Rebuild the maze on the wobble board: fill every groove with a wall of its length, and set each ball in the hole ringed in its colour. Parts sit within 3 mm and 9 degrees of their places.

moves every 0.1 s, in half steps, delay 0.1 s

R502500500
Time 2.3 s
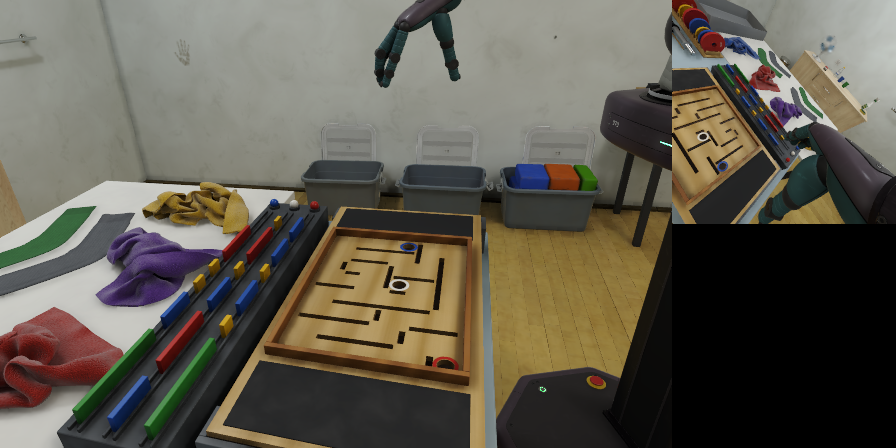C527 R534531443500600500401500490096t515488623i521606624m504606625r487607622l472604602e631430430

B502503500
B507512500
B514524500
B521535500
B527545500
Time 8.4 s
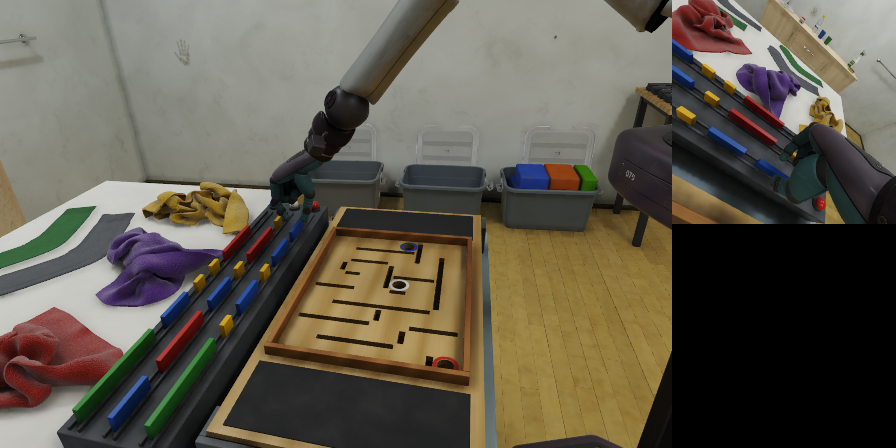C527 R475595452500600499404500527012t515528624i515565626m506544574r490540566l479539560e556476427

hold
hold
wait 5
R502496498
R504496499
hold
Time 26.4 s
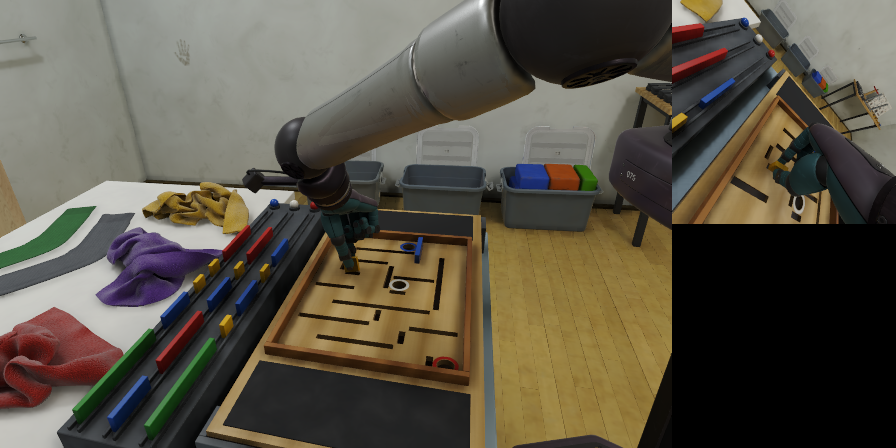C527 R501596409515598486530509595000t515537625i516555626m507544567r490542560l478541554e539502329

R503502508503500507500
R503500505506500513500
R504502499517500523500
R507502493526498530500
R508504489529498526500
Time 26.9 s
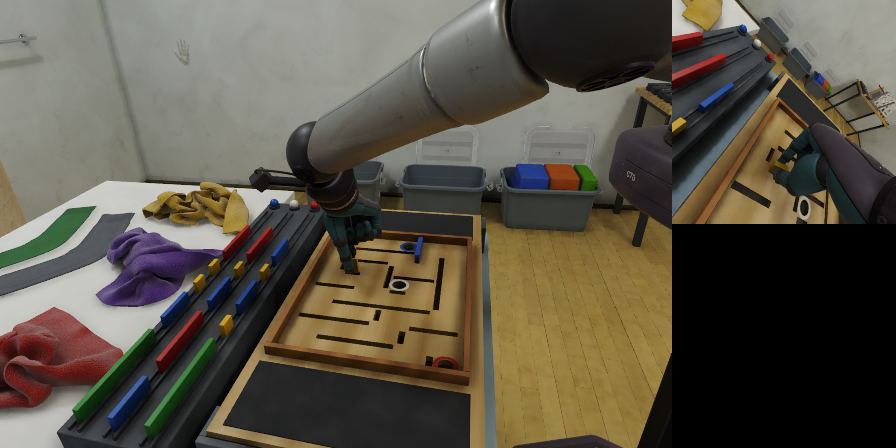C527 R501597410509599489529508595000t515537625i516555626m507544567r490542560l478541554e541502327

R507506491525500520500
R503506494516500504500
R502506498507500495500
R500504502501500492500
hold
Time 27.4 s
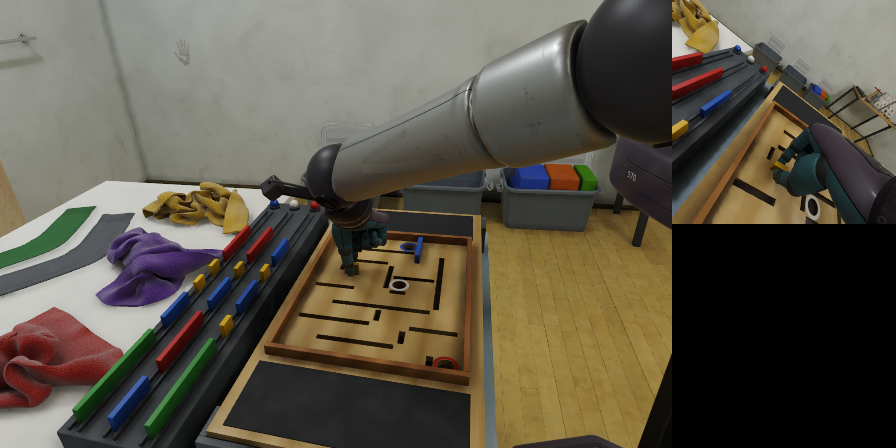C527 R502598409499600505528496596000t515537625i516555626m507544567r490542560l478541554e547509317

hold
hold
hold
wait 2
Rt500503499i500496499
R502498500t499500500i500499500
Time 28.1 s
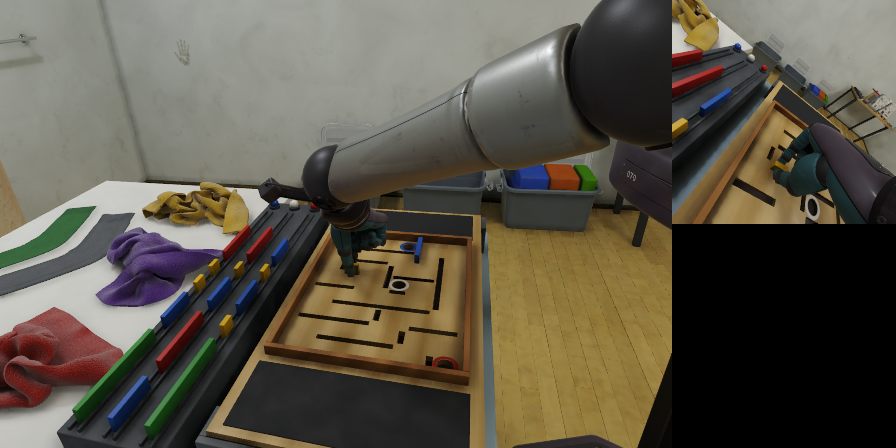C527 R502598409500600504528496596000t515537625i516555626m507544567r490542560l478541554e547509317

R502496500t500498500i500502500
R502492500t501496500i500504500
R502482502t501490500i499511499m500500502r500499502l500499501
R500470502500498500500t500492500m500500504r500498503l500499503
R489460505498488500500t499496500i499506499m500500505r500498503l501498503
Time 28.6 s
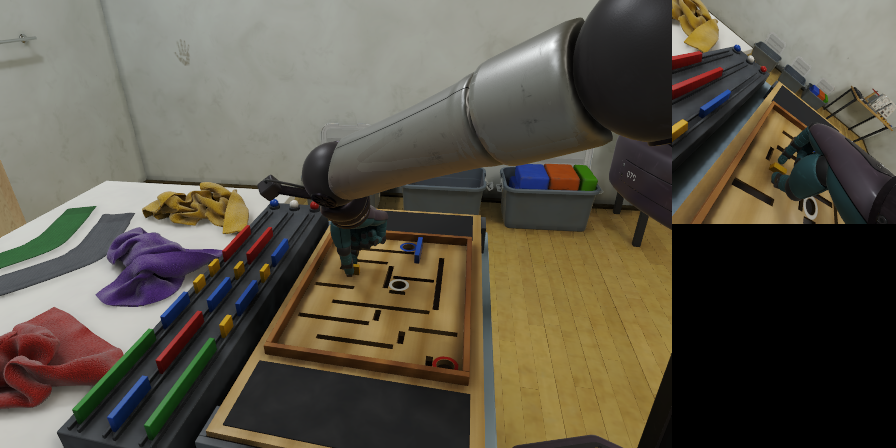C527 R502597409500600504528496596009t516529625i516563626m507543568r490541561l478540555e547508317

R475456506498474498500i500501500m500499503r500499503l501499503e504468503
R448456513498456498500t500501500m499500502
R424462519498442498500i500499500m499500502r500500502
R406470521498434500500l500500501
R400480522498430500500r500501501
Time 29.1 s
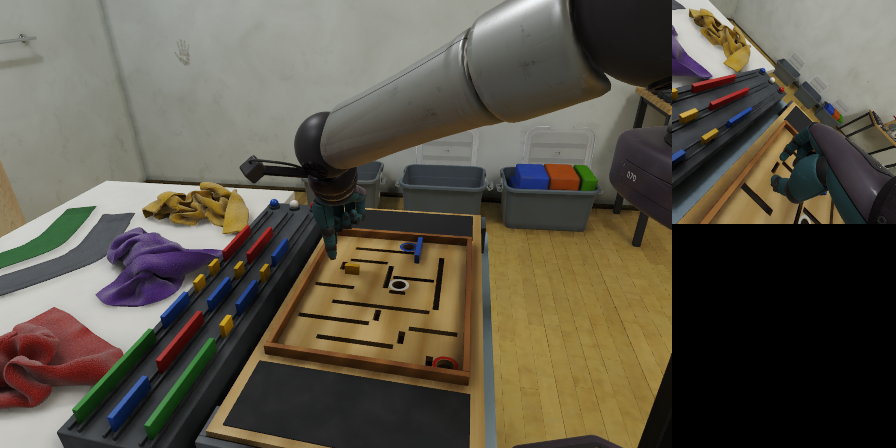C527 R492588410501600503502497600012t515528625i515566626m506543573r490539565l479539559e547501319

R398488522498428500500r500501501
R396494521498428500500
R396498523498428502500
R396502521498428502500
R396506521498428502500
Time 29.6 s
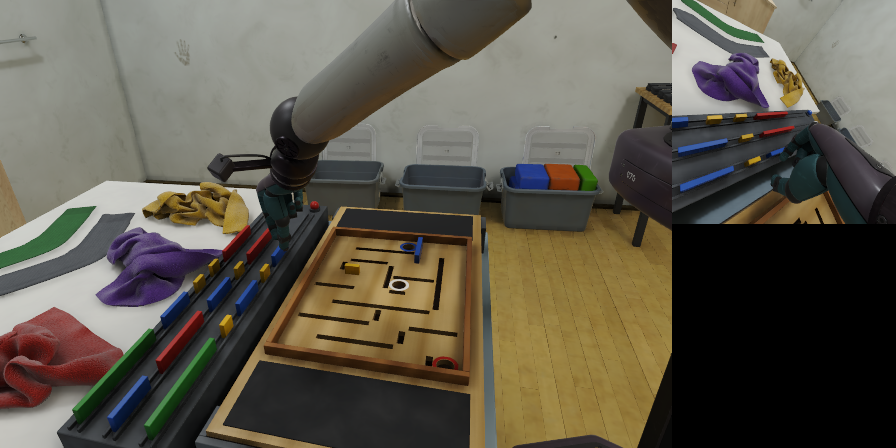C527 R470587415501600502452499588012t515528625i515566625m506543574r490540566l478539559e540489336

R396512521498428502500
R396518521498426502500
R400524520496428501500
R417530516496432501500
R435534513496440501500
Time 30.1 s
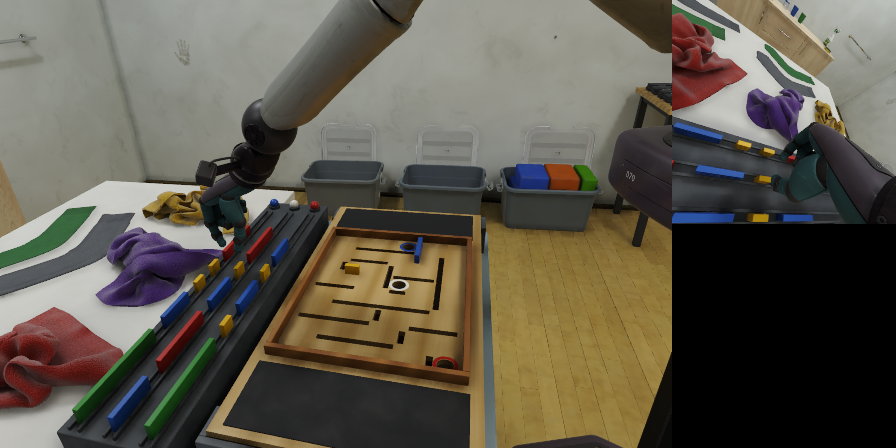C527 R449591419501600501415500552012t515528625i515566625m506543574r490540566l478539559e533482369

R462530509498454502500
R481522505498470502500
hold
R500506498
hold
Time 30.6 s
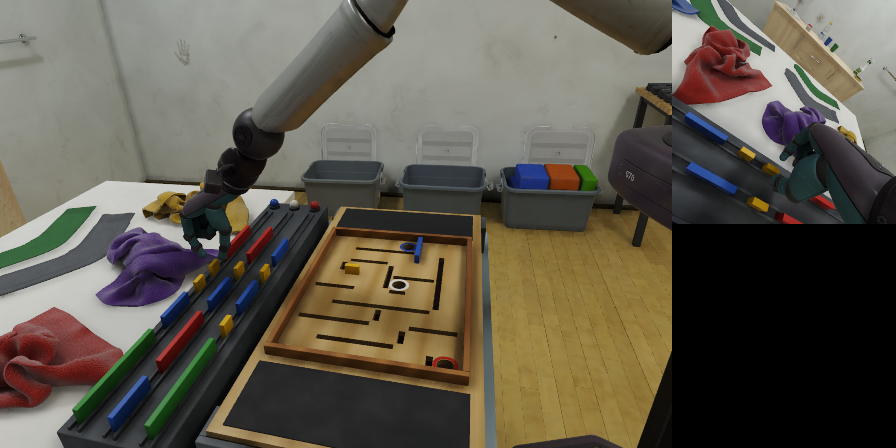C527 R442596421500600500404500528012t515528625i515566625m506543574r490540566l478539559e533487392

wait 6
R502498498
hold
hold
R501510496502498502500t500506500i500495500
R501520496
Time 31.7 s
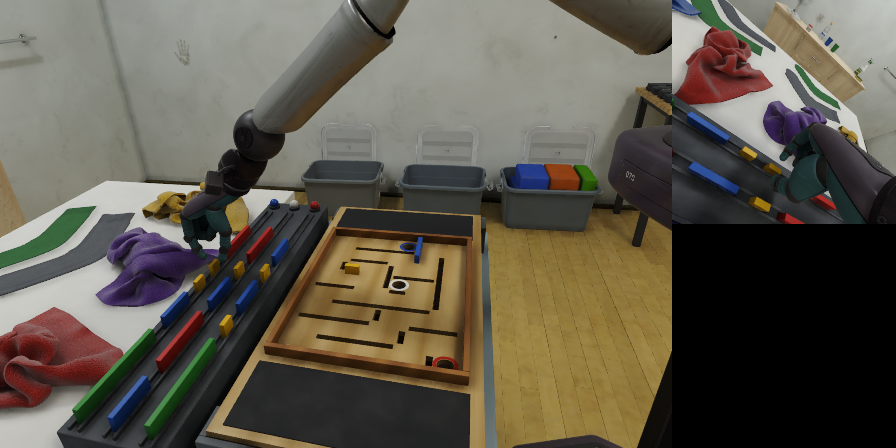C527 R442596420500600500404500528012t515528625i515566625m506543574r490540566l478539559e533487393

R503526496t500506500i500494500
R502520498500500500500t500505500i501494500
Rt500505500i501494500
Rt500505500i501494500
Rt500502499i500498499
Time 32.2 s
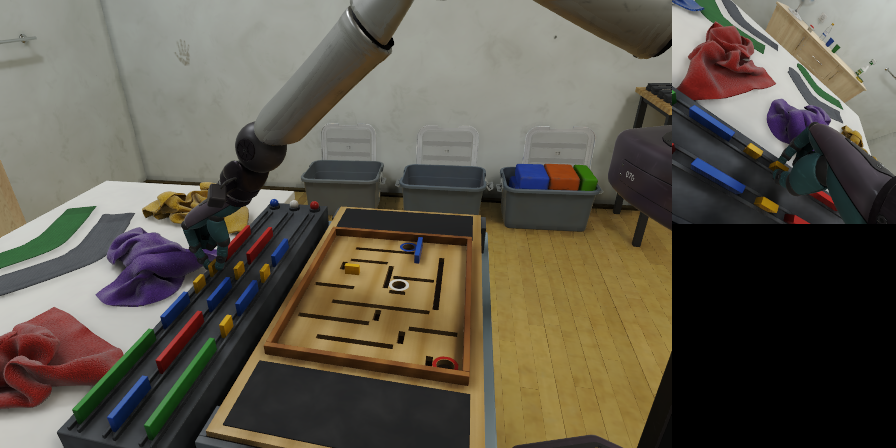C527 R442600420500600500404500527000t515536625i516557626m506543574r490540566l478539559e532490393

Rt501506498i501494498m500500499r500500499l500500499
Rm500500497r500500497l501500497
Rt501507498i501494498
Rt500506498m501500497r500500497l501501497
Rm501500497r500500497
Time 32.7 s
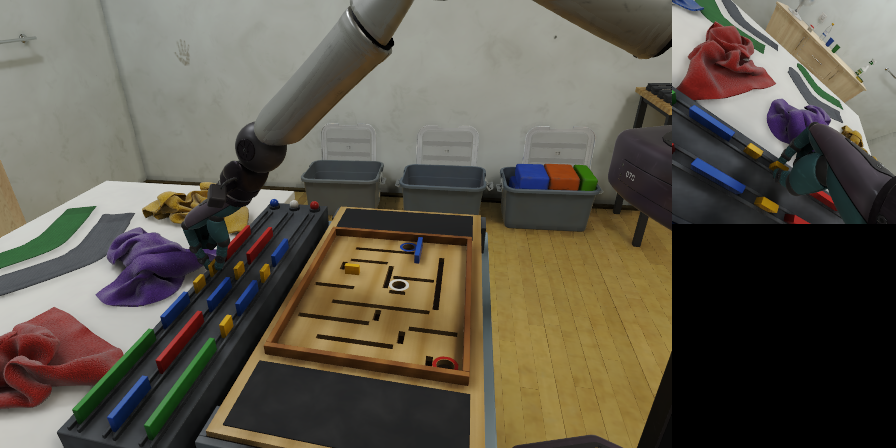C527 R442600420500600500404500527000t515537625i516556626m506543571r490540563l479539557e532490393

hold
Rm500501498r500501498l500501499
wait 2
R502484500
R504470499500502500500
R517454494500512498500
